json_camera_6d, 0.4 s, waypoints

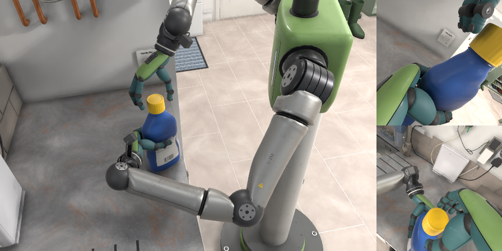R -93 -70 957, 14 86 49, -92 29 -26, 69, tips 15 5 124, 21 89 125, 4 89 125, -12 89 122, -27 89 109. L -84 33 1051, 78 -16 61, 59 52 -62, 54, tips 15 -11 124, 20 -81 125, 4 -80 125, -13 -80 121, -28 -79 109. Camera 1761, -5 -73 -68
{"right": {"position": [-0.093, -0.070, 0.957], "rotation": [0.364, 0.414, -0.834, -0.921, 0.291, -0.257], "gripper": 0.069, "thumb": [0.015, 0.005, 0.124], "index": [0.021, 0.089, 0.125], "middle": [0.004, 0.089, 0.125], "ring": [-0.012, 0.089, 0.122], "little": [-0.027, 0.089, 0.109]}, "left": {"position": [-0.084, 0.033, 1.051], "rotation": [0.221, -0.837, -0.501, 0.589, 0.524, -0.616], "gripper": 0.054, "thumb": [0.015, -0.011, 0.124], "index": [0.020, -0.081, 0.125], "middle": [0.004, -0.080, 0.125], "ring": [-0.013, -0.080, 0.121], "little": [-0.028, -0.079, 0.109]}}

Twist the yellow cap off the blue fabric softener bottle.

{"right": {"position": [-0.093, -0.070, 0.954], "rotation": [-0.249, 0.454, -0.856, -0.968, -0.145, 0.205], "gripper": 0.069, "thumb": [0.015, 0.005, 0.124], "index": [0.021, 0.089, 0.125], "middle": [0.004, 0.089, 0.125], "ring": [-0.012, 0.089, 0.122], "little": [-0.027, 0.090, 0.109]}, "left": {"position": [-0.084, 0.033, 1.051], "rotation": [0.219, -0.839, -0.499, 0.588, 0.521, -0.619], "gripper": 0.040, "thumb": [0.016, -0.054, 0.111], "index": [0.020, -0.058, 0.121], "middle": [0.004, -0.068, 0.122], "ring": [-0.012, -0.075, 0.121], "little": [-0.028, -0.075, 0.109]}}
